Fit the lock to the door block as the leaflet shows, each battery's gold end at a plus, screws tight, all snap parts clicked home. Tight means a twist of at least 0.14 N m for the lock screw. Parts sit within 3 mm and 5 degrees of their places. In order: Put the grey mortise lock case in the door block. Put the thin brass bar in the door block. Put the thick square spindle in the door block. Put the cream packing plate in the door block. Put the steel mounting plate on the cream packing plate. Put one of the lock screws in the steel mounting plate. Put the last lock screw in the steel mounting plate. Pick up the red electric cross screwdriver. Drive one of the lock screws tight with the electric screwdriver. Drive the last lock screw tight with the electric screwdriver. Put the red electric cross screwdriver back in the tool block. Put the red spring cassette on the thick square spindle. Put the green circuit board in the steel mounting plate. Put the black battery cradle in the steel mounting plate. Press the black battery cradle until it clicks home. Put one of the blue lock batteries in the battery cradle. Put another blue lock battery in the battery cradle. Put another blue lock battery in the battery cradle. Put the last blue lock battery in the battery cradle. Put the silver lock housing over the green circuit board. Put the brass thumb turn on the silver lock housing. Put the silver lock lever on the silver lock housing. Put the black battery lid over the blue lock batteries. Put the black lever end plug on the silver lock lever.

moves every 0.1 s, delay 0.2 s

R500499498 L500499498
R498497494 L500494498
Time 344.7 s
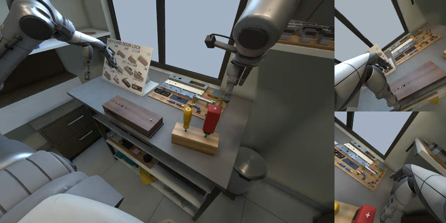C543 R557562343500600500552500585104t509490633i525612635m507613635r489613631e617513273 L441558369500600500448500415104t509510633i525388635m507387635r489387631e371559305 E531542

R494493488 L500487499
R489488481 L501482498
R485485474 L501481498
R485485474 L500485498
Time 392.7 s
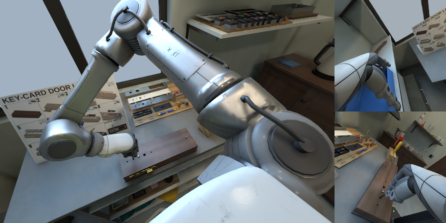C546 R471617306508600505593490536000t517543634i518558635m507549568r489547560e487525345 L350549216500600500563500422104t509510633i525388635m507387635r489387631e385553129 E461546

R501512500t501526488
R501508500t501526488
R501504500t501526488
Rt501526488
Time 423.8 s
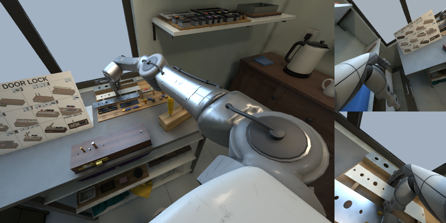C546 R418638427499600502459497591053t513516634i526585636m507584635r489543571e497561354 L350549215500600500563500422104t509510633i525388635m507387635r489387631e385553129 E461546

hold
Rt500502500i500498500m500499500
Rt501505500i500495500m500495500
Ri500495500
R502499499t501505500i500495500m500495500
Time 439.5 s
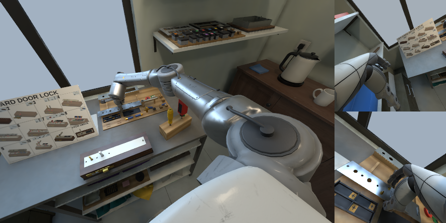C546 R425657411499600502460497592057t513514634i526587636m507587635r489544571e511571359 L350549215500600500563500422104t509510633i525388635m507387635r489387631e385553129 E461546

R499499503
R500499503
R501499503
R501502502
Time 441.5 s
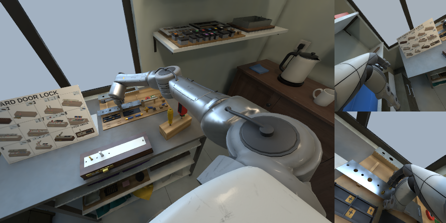C546 R424658412499600502460497592044t513518634i525578635m507578634r489544568e509572358 L350549215500600500563500422104t509510633i525388635m507387635r489387631e385553129 E461546

Rt502534491m499482495r500500497
Rt502534491m499483495r500501497
Rt502534491i499482496r500501497
R502498498t502533492i499483496m499484495r500501497
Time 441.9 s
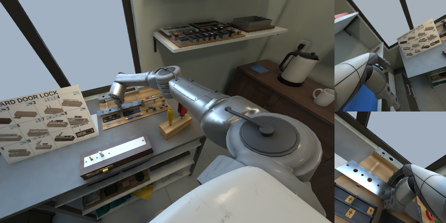C546 R424658412499600502460497592044t513518634i525578635m507578635r489544564e509572357 L350549215500600500563500422104t509510633i525388635m507387635r489387631e385553129 E461546

Rt502531492
Rt501530493i498484496m499485495r500501499
Rt501528493i498485496m500486495
Rt501527494i498486497
Rt501527494m499487496
R501495499t501528494m499486496
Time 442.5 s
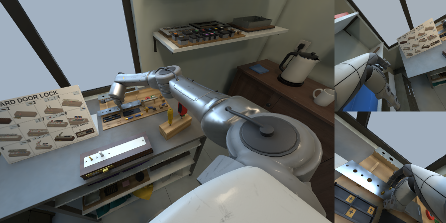C546 R424658412499600502460497592044t513517634i526578635m507578635r489546561e509572358 L350549215500600500563500422104t509510633i525388635m507387635r489387631e385553129 E461546

R501489499t501528494
R501486501t500527494
R502486502t500527494
R503483503500499501500t500527494m499487495
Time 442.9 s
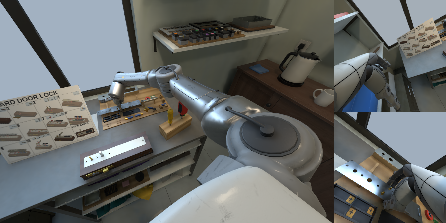C546 R424655412499600503460497592044t513517634i525578635m507578635r489546561e510570358 L350549215500600500563500422104t509510633i525388635m507387635r489387631e385553129 E461546

R504479504t500527494
R509471497t500527494i499486497
R515464485t500528494m500486496
R518462471t500528494
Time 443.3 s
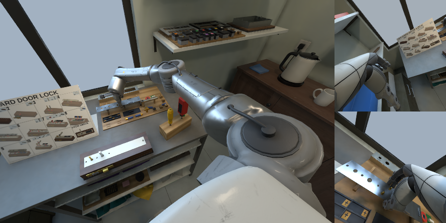C546 R425647413498600503459497591044t513517634i526578635m507578635r489546561e514565361 L350549215500600500563500422104t509510633i525388635m507387635r489387631e385553129 E461546

R519466459499501499500t500528494e526477509
R518472452t500527494e520482506
R516477449499501499500t500526494i498487497m499487495e514483504
R514483447499501499500t500526494
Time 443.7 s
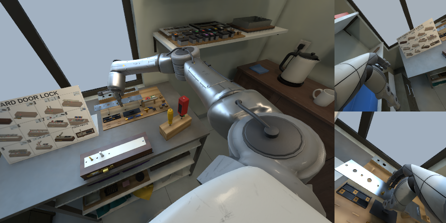C546 R432635398498600503460496592044t513517634i526577635m508578635r489546561e526556366 L350550215500600500563500422104t509510633i525388635m507387635r489387631e385554128 E461546

R513484446499501499500t499525494
R512486445t500528494
R511489444t500530493i499486496m499486495
R510492443t500532492i499485496
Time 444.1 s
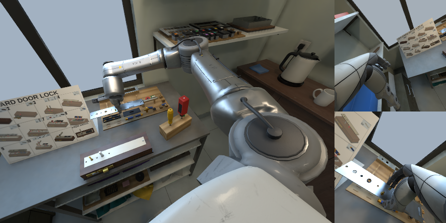C546 R437628375498600503461496592044t513517634i526577635m507577635r489546561e530549366 L350549215500600500563500422104t509510633i525388635m507387635r489387631e385553129 E461546

R509495443t500532492
R508498443t500532493
R507501443t500532493i498486497
R507505444t500531493
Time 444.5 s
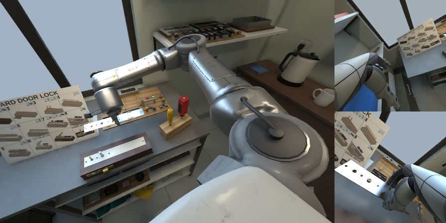C546 R441626352498600503461496592044t513517634i527577635m507577635r489546561e525548366 L350549215500600500563500422104t509510633i525388635m507387635r489387631e385553129 E461546

R507510447499499499500t500529493i498487497
R505515457t500528494i498488497m499487496
R503516469t499527494m499488496
R502514483t499526495
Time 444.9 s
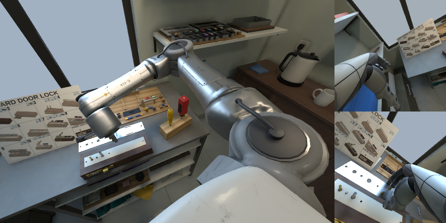C546 R443630331499600503460497592044t513517634i526577635m507577635r489546561e514553363 L350549215500600500563500422104t509510633i525388635m507387635r489387631e385553129 E461546

R501511493t499526495
R501507498t499526495
R501502499500499500500t499527494
Rt499528494
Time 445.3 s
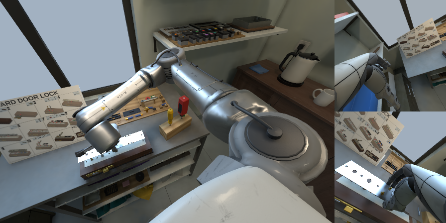C546 R443636327499600502460498592044t513516634i526577635m507577635r489546561e511558361 L350549216500600500563500422104t509510633i525388635m507387635r489387631e385553129 E461546

Rt500529494i498487497m499487496
R502498500t500531493i498486497m499486495
R502500501t500531493
R502503502500501501500t500530493
R501506502t499530493
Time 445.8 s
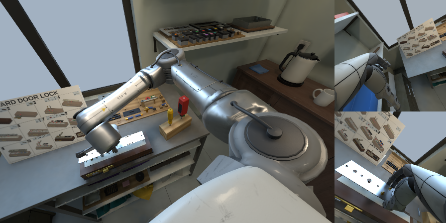C546 R443636327499600502460497591044t513517634i526577635m507577635r489546561e511558361 L350549215500600500563500422104t509510633i525388635m507387635r489387631e385553129 E461546

R501508501t499530493
R501509500t499529493
R502509500t499529493m500487495
R502509500t499529494i499487497
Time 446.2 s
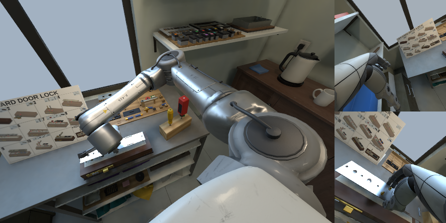C546 R443639327498600502460497592044t513517634i526577636m507577635r489546561e511560361 L350549215500600500563500422104t509510633i525388635m507387635r489387631e385553129 E461546

R501509500t499528494
R501509500t499528494
R501509499t499528494m499487496
R502507499t499527494
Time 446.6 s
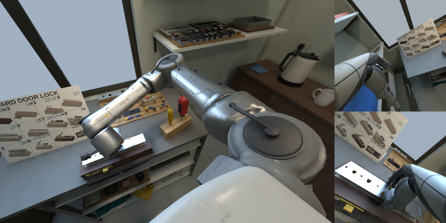C546 R443644327498600502460497592044t513517634i526577636m508577635r489546561e511563360 L350549215500600500563500422104t509510633i525388635m507387635r489387631e385553129 E461546

R501504500t498527494i498488497
Rt498527495
Rt498527495m499488496
Rt498527494
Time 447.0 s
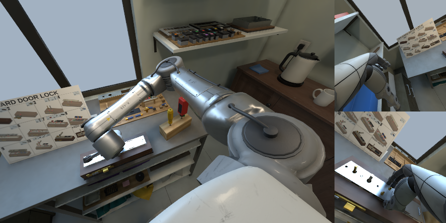C546 R443647327499600502461497592044t513517634i526577636m507577635r489546561e511565360 L350549216500600500563500422104t509510633i525388635m507387635r489387631e385553129 E461546

Rt498528494m499487496
R502500500500500500500t499525495i499489497m499488496
R502500499t499511499i500495499m500495499
Rt500499500i500501500m501500500
Rm500501500
Rt500499500
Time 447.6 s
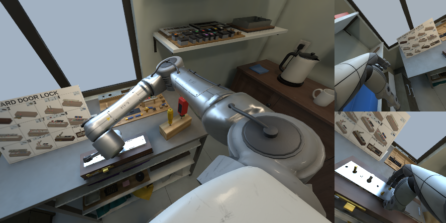C546 R443647327499600502461498592046t513516634i526578636m507578636r489546561e511565360 L350549216500600500563500422104t509510633i525388635m507387635r489387631e385553129 E461546

Rt500499500i500501500m500501500
Rt500497500i500502500m500502500
Rt499494500i500506500m500506500r500499502
Rt499494500i500508500m500507500r500498505
Rr500499506
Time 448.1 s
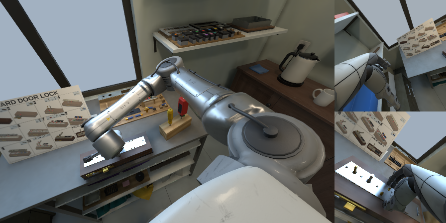C546 R443647327499600502460498592049t513515634i526580636m507580635r489546561e511565360 L350549216500600500563500422104t509510633i525388635m507387635r489387631e385553129 E461546

Rr500499506
R501496500r500499505
R501490500t500499500r500499504
R501485500t500502500
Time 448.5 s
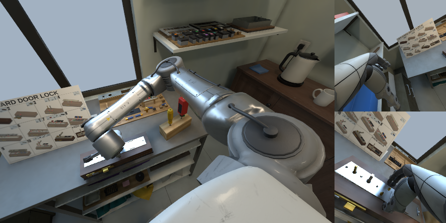C546 R443647327499600502460498592059t512511634i526587636m507586635r489544568e511565360 L350549216500600500563500422104t509510633i525388635m507387635r489387631e385553129 E461546

R501484500t501504500
R501488500t501504500
hold
hold
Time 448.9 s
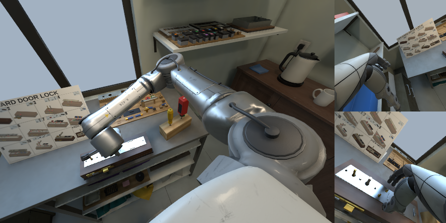C546 R443641327499600502460497592058t512513634i526587636m507586635r489543571e511561361 L350549216500600500563500422104t509510633i525388635m507387635r489387631e385553129 E461546

Rt500501500
R502499499
hold
Ri499500500
Rt499496501i498505501m499493497
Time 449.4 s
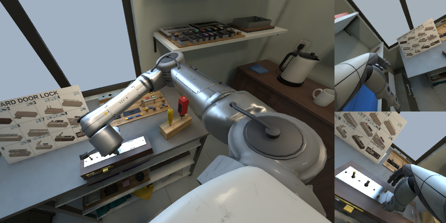C546 R443641327499600502460497592056t513515634i526587636m507586635r489543571e511561361 L350549216500600500563500422104t509510633i525388635m507387635r489387631e385553129 E461546

Rt498488501i495514501m498476485
Rt497481500i494520500m499465465
Rt497481498i493519498m500472456
Rt498487498m501485467
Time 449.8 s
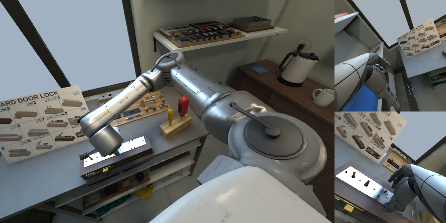C546 R443641327499600502460497592062t511503635i521602637m505561618r489543571e511561361 L350549216500600500563500422104t509510633i525388635m507387635r489387631e385553129 E461546

hold
Rm501498493
Rm501500495
R502499502t500504501i499498501m500501496
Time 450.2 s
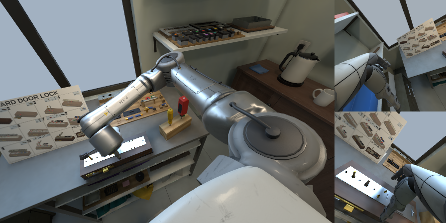C546 R443641327499600502460497592072t509490633i517610635m506546584r489543571e511561361 L350549216500600500563500422104t509510633i525388635m507387635r489387631e385553129 E461546

R505499507t501508501i499494501
R510500515t502510500i500491500
R516500524501500499500t502511500i500490500
R521500533t502509500i500491499
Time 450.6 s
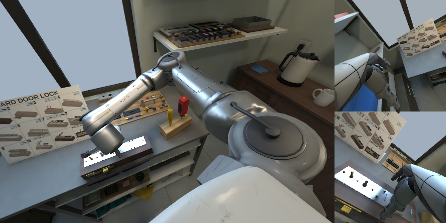C546 R445641330499600502460497592061t510498634i516604636m506547580r489543571e514560362 L350549216500600500563500422104t509510633i525388635m507387635r489387631e385553129 E461546

R526499542501500499500t502510497i500490496
R529500547501500499500t502510493i500490492
R530500549501500499500t503510490i500490490
R530501548501499499500t502509491i500491492
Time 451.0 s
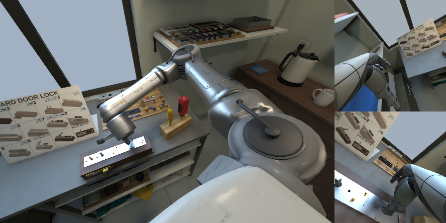C546 R455641347501600504460497592041t512511631i516589631m506547580r489543571e530555367 L350549216500600500563500422104t509510633i525388635m507387635r489387631e385553129 E461546

R530501548502499499500t502510495i501491496
R530501548502500499500t502508498i501490499
R530501549t501506500i501489500
R530501548501500499500i501489500
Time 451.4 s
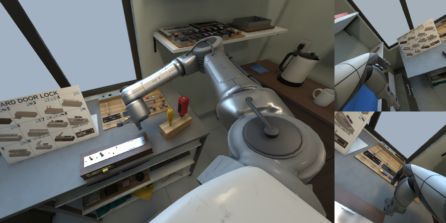C546 R467642368503600506459496591023t515523622i517577624m506547580r489543571e548549368 L350549215500600500563500422104t509510633i525388635m507387635r489387631e385553129 E461546

R530502548502500499500t500503500i501489500
R530502549502500499500t501504500i501494500
R530503549501500499500t501507500i501495500
R529504548501500499500t501509500
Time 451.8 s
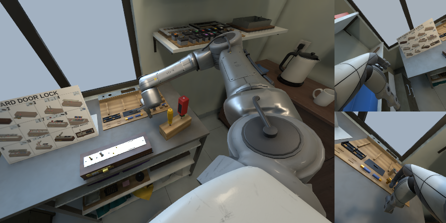C546 R479643388505600507459495591012t516527623i518565624m506547580r489543571e561546366 L350549215500600500563500422104t509510633i525388635m507387635r489387631e385553129 E461546

R529505546502500499500t501505500
R527506542t501506500
R521507533502500500500t500503499i500497498
R514508522t500501500i499499500
